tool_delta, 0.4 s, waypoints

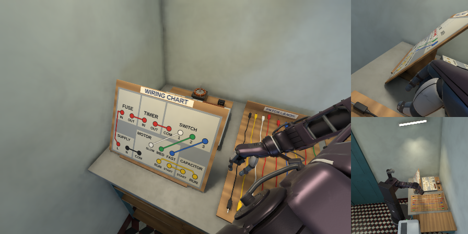R 196 484 255, -30 90 -32, -89 -15 43, 11, tips 12 22 104, 13 56 105, 5 36 62, -8 34 55, -18 33 50. Base. Head -36 44. Camera 580, 0 69 72, 100 0 0

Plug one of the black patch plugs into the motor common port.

R510486558518527503499i499500500m500500500r500500500l500500500 B500501499
